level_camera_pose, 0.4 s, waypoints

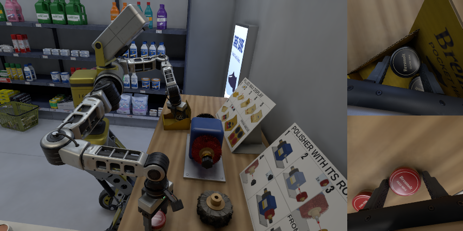R -31 580 439, 0 100 0, -54 0 -84, 71. L 59 567 1127, 22 92 32, 82 0 -57, 61. Base. Camera 600, 2 44 90, 100 -4 0
R492645360500600500446500416071 L515642532522592532582500443061 B500500500

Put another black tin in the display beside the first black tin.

L515644532523592532582500443059
